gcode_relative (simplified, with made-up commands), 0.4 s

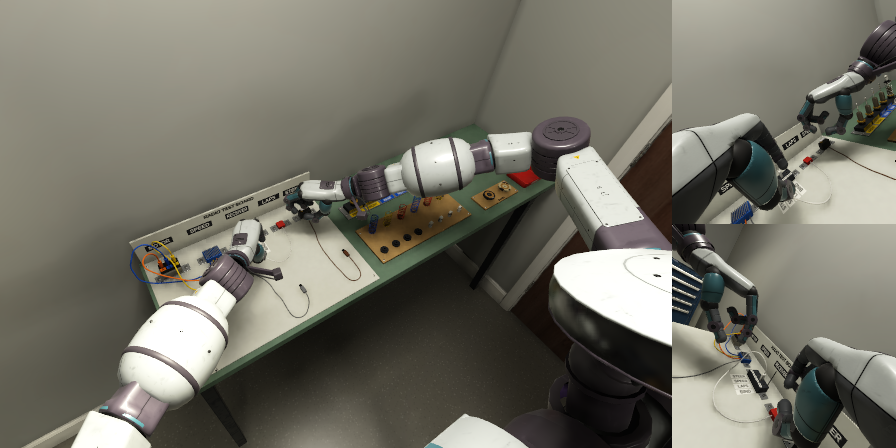R 842 -3 929, 27 36 -89, 62 64 45, 8, tips 24 38 134, 26 79 135, 9 54 93. L 780 150 951, 29 -35 -89, -85 34 -41, 9, tips 21 -37 153, 23 -79 155, 9 -55 93. Base. Camera 178 356 1769, 52 -39 -76, -55 -83 5

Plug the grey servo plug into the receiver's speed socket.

T1 G91 G1 X-29.0 Y21.5 Z0.3 A-2.7 B6.3 C8.6 S8.3
T2 G91 G1 X-41.0 Y-9.5 Z3.7 A11.7 B-8.7 C-8.5 S8.9
